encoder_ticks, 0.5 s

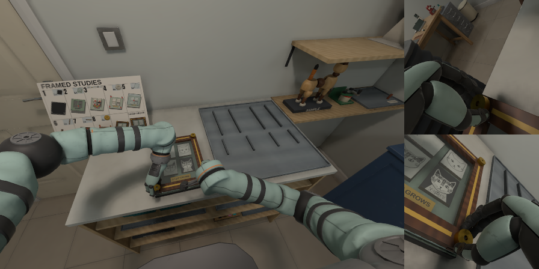R joints 31 27 -50 124 52 -133 122, 389 -93 56, 0 2 -100, 98 -22 0, 16, tips 14 25 104, 21 54 105, 5 54 105. L joints 82 27 -92 79 151 -119 -101, 383 86 55, -1 -1 -100, 89 -46 -1, 17, tips 13 -25 104, 21 -57 106, 5 -52 105. Torso joints 311. Base. Head -12 42. Camera 106 -17 591, 68 -15 -72, -20 -98 1
2397,2357,1477,3454,2642,536,3441,16,14,25,104,21,54,105,5,54,105,2983,2355,998,2950,3762,699,895,17,13,-25,104,21,-57,106,5,-52,105,311,0,0,2048,1917,2531

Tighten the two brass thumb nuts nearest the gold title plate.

2410,2387,1464,3463,2639,590,3390,20,14,23,104,21,56,105,6,57,106,2980,2366,1002,2952,3760,721,919,21,13,-22,104,21,-59,106,5,-55,105,311,0,0,2048,1917,2531
